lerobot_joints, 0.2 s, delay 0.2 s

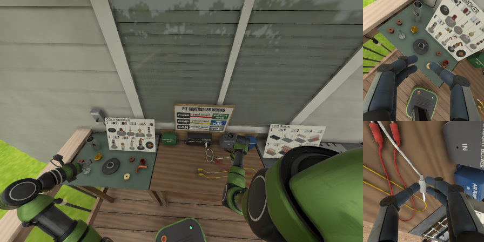R joints 42 11 83 -2 -111 6, 420 -545 96, 21 -32 -92, 65 -66 38, 9, tips 0 -15 145, 12 11 147, -12 11 146. L joints 36 4 132 58 -105 92, 498 369 381, 57 8 -82, 30 -95 12, 23, tips 0 20 145, 12 -20 147, -12 -20 147. Torso joints 826. Base. Head -17 46. Camera 110 -24 974, 66 -21 -72, -30 -95 0
{"right_j1.pos": 41.8, "right_j2.pos": 10.7, "right_j3.pos": 82.8, "right_j4.pos": -1.8, "right_j5.pos": -111.4, "right_j6.pos": 5.5, "right_grip.pos": 7, "right_thumb_x.pos": 0.0, "right_thumb_y.pos": -15.1, "right_thumb_z.pos": 144.7, "right_index_x.pos": 11.5, "right_index_y.pos": 11.0, "right_index_z.pos": 146.6, "right_middle_x.pos": -11.5, "right_middle_y.pos": 10.8, "right_middle_z.pos": 146.5, "left_j1.pos": 36.4, "left_j2.pos": 4.0, "left_j3.pos": 131.5, "left_j4.pos": 57.6, "left_j5.pos": -105.1, "left_j6.pos": 92.3, "left_grip.pos": 18, "left_thumb_x.pos": 0.0, "left_thumb_y.pos": 20.4, "left_thumb_z.pos": 145.1, "left_index_x.pos": 11.5, "left_index_y.pos": -19.8, "left_index_z.pos": 146.6, "left_middle_x.pos": -11.5, "left_middle_y.pos": -19.8, "left_middle_z.pos": 146.6, "t1.pos": 826.4, "forward.pos": 0.0, "left.pos": 0.0, "turn_left.pos": 0.0, "pan.pos": -17.3, "tilt.pos": 45.9}

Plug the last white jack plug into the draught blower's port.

{"right_j1.pos": 39.8, "right_j2.pos": 7.6, "right_j3.pos": 93.0, "right_j4.pos": -13.8, "right_j5.pos": -111.6, "right_j6.pos": -12.2, "right_grip.pos": 0, "right_thumb_x.pos": 0.0, "right_thumb_y.pos": -8.6, "right_thumb_z.pos": 142.5, "right_index_x.pos": 11.5, "right_index_y.pos": 6.0, "right_index_z.pos": 145.1, "right_middle_x.pos": -11.5, "right_middle_y.pos": 5.4, "right_middle_z.pos": 144.3, "left_j1.pos": 36.4, "left_j2.pos": 4.0, "left_j3.pos": 131.5, "left_j4.pos": 57.6, "left_j5.pos": -105.1, "left_j6.pos": 92.3, "left_grip.pos": 18, "left_thumb_x.pos": 0.0, "left_thumb_y.pos": 20.7, "left_thumb_z.pos": 145.2, "left_index_x.pos": 11.5, "left_index_y.pos": -20.0, "left_index_z.pos": 146.1, "left_middle_x.pos": -11.5, "left_middle_y.pos": -20.0, "left_middle_z.pos": 146.1, "t1.pos": 826.4, "forward.pos": 0.1, "left.pos": 0.0, "turn_left.pos": 0.0, "pan.pos": -17.3, "tilt.pos": 45.9}
